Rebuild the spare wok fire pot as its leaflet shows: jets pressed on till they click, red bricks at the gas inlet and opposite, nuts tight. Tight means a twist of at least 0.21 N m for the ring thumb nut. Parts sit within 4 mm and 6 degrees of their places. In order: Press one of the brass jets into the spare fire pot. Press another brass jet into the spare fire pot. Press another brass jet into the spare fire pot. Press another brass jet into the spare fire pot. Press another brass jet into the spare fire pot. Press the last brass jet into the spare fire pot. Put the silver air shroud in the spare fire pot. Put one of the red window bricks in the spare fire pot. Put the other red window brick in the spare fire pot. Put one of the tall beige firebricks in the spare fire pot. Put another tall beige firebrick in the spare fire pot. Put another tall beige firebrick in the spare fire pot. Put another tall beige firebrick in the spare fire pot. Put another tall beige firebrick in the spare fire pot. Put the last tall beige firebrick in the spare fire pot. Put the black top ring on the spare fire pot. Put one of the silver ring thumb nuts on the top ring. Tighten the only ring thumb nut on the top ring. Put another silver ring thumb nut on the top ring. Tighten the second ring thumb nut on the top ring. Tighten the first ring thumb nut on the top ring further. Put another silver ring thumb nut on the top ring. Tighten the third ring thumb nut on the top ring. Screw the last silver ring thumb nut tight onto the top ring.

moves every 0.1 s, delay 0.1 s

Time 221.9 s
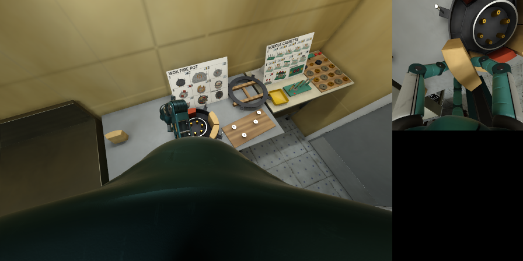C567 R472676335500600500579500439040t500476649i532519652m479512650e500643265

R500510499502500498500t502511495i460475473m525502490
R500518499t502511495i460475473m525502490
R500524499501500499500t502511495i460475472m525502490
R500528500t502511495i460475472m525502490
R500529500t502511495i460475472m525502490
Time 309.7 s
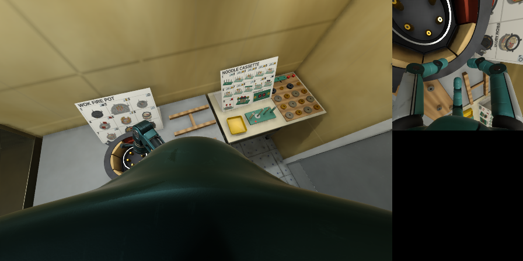C567 R437687312490592537542470586045t500468652i527515652m473515652e493644258

R553498483484530504500
R552498483484530502500
R549500483485529500500
R544505485487526499500
R537512488490522498500
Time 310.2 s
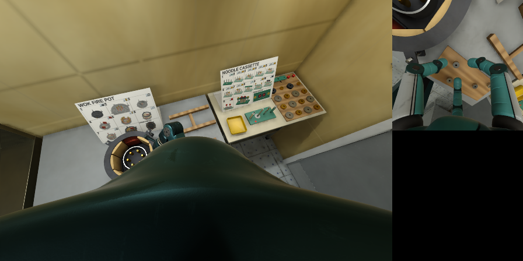C567 R467687301497599510585498552047t500468653i528516652m472516652e504645246

R528520491493517498500
R518528494495511498500
R509536497
R504538500499501499500
R501534500
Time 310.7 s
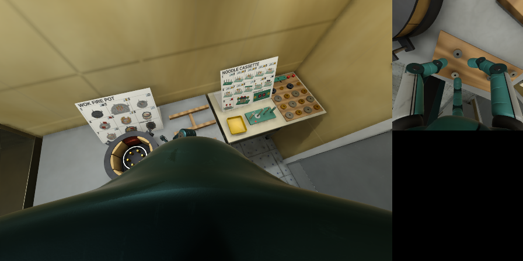C567 R478700297500600499595500533047t500468653i528516652m472516652e505645239

R500526501
R500517500501500500500
R500510500
hold
hold
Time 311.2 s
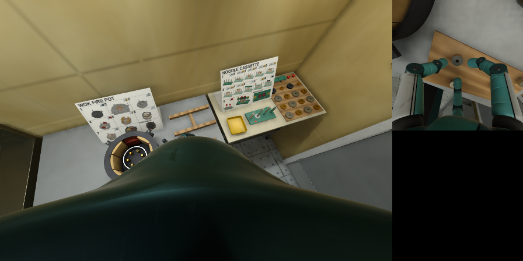C567 R478711297500600499595500532047t500468653i528516652m472516652e505645239

hold
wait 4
R499500500
R498500501
R499500501
hold
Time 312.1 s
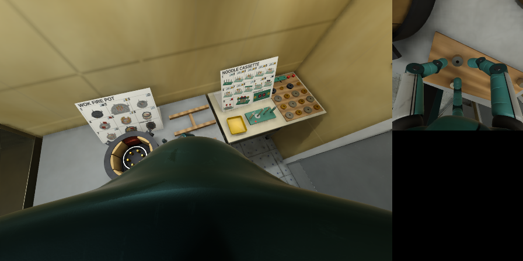C567 R478711298500600500595500532047t500468653i528516652m472516652e505645239

hold
R500505499
R500511499
R500519499
R500522500501501500500t500503500i498499500m502499500
R500520500t500509500i493496500m507496500
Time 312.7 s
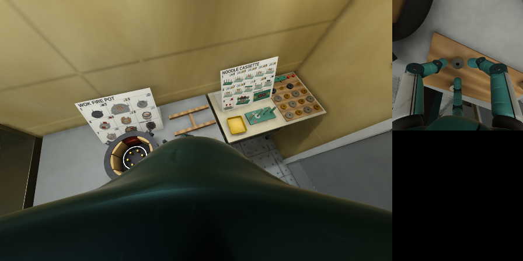C567 R478715297500600499595500532047t500468653i528516652m472516652e505645240

R500513500t500512500i490494500m510494500
R500506500t500512500i490494500m510494500
Rt500511500i490494500m510494500
Rt500504498i495497498m505497498
Rt500512493i484491491m515491491
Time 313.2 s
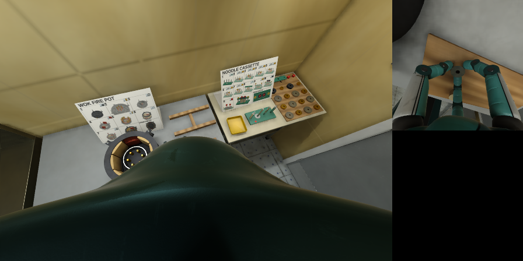C567 R478721298500600500595500532025t500480654i519511654m482511653e505645240

R501496500t500521487i474485481m525485482
R500488500t500523487i472484480m527485481
R500477501t500521488i475486483m524486484
R499467502501500500500i476486484m523487485
R499456504502500500500t500524487i473484481m526485482
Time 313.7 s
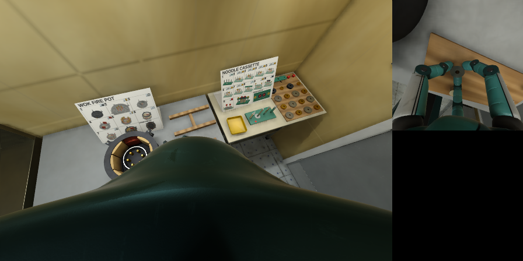C567 R478718297500600500595500532022t500481652i517510652m484510652e505645239

R499450505502500500500t500526484i470482477m529483478
R496449504502498500500t500529482i467481474m532481475
R491453501502496500500
R481462495501491500500
R472472489500487501500
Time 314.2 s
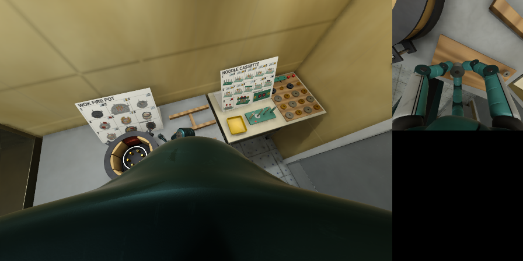C567 R476692299500600505594499534021t500481652i517510651m484509651e505645239

R461483484500482501500
R453492481501478500500
R447498478501475501500
R444500477500475501500
R443500477500474502500
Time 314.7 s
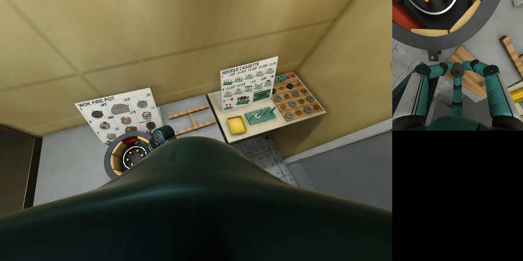C567 R455684291498600506577498563021t500481652i517510651m484509651e504645245

R443500477500474502500
R444500476500474502500
R444500475500474501500i468480474m531481475
R445500475500474501500i468480474m531481475
R446501475500474501500i468480474m531481475
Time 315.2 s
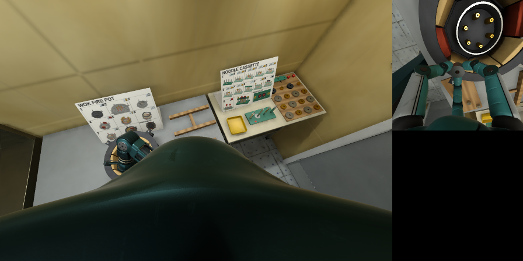C567 R426684278494600505541498591021t500481652i517510651m484509651e489643255

R447501474500474501500i468480474m531481476
R447501475501475500500i468480474m531481476
R450502476501476500500i468480474m531481476
R457505479500478500500i468479474m530481476
R471507482499483498500i468479474m530481476
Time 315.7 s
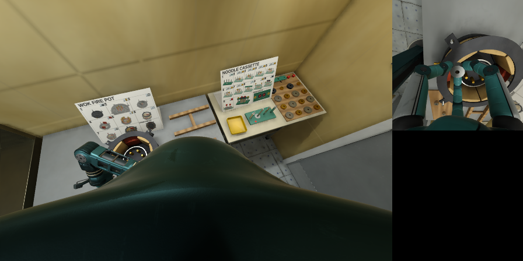C567 R401684266493600504501496600021t500481652i517510651m484509651e464634259

R484507486499488496500i468479474m530481476
R497507490498493495500i468479474m530481476
R504505494498496496500i468479474m530481476
R505503498499499497500i468479474m530481476
Ri468479474m530481476
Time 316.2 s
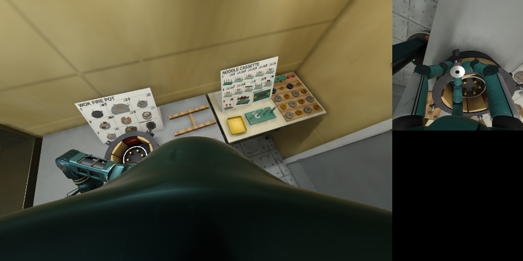C567 R391688258499600501477499597021t500481652i517510651m484509651e451626259

R500500500500500500500i468479474m530480476
Ri469479474m530480476
Ri469479474m530480476
Ri469479474m530480476
Ri469479474m530480476
Ri469478474m530480476
Ri469478474m530480476
Ri469478474m530480476
Ri469478474m530480476
R500501501499500500500i469478474m530480476
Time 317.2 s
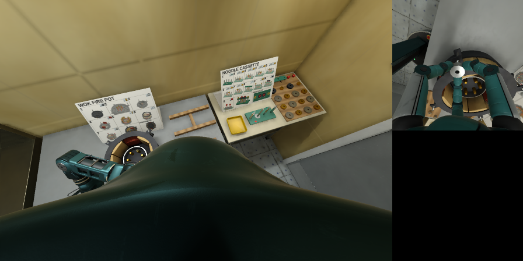C567 R392689258500600500476500597021t500481652i517510651m484509651e451626259

R500502501498500500500i469478474m530480476
R500505501498501500500i469478474m530480476
R500509501498500500500i469478474m530480476
R501511501i469478474m529480476
R500509500i469478474m529480476
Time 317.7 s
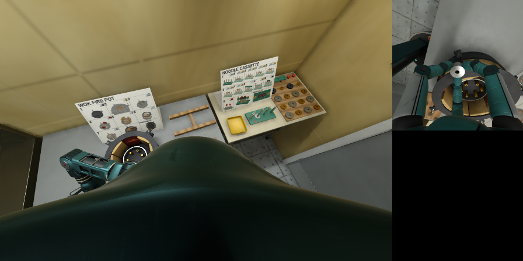C567 R392692258501600497476503597021t500481652i517510651m484509651e450625260

R500507500i469478474m529480477
R500504500500501500500i469478474m529480477
R500502500500503501500i469478474m529480477
R501501500500509501500i470478475m529480477
R501501500500528500500i470478475m529480477
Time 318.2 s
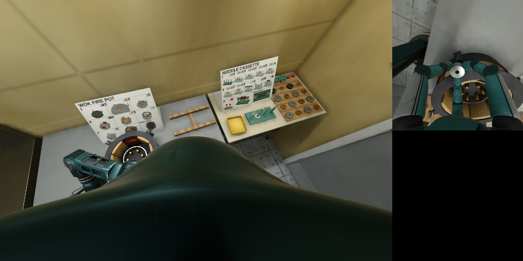C567 R391694258500600497479503598021t500481652i517510651m484509651e450624260

R501502500500548499500i470477474m529480477
R501502500500559500500i470478475m529480477
R501502500500561500500i470478475m529480477
R501502500500561500500i470478475m529480477
R501502500500560500500i470477475m529480477
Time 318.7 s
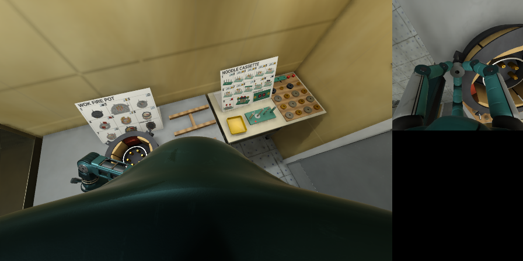C567 R391694258499600498563502578021t500481652i517510651m484509651e465635256

R501502500500557501500i470477475m529480478
R501502499501554501500i470477475m529480478
R500501499501539501500i470477475m529480478
R500501500500518501500i470477475m528480478
Ri470477475m528480478
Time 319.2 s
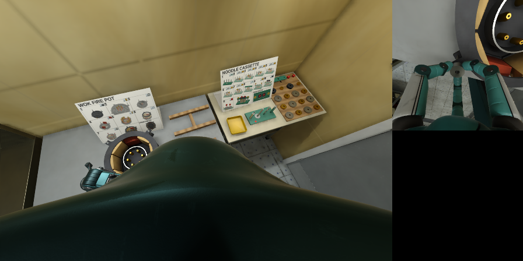C567 R392694258497600500600503504021t500481652i517510651m484509651e476641249

Ri470477475m528480478
Ri470477475m528480478
Ri470477475m528480478
Rt500527484i472481478m526482481
R500500500500496498500t500513494i487489492m513491493
R499499500500490497500t500499500i500500501m500500501
R499499501500475497500t500499500i501500500m499500500
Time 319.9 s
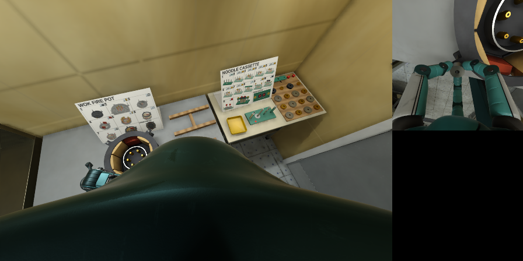C567 R392694258498600500600502507023t500480652i517510652m484510651e476641249

R500499501500457498500t500499500m499501500
R500500501500444499500t500499499i501500499m499501499
R499499500499440500500t500497499i502501499m497502499
R499499500499439500500t500493499i507504500m494504500
R499499501499438500500m494504501
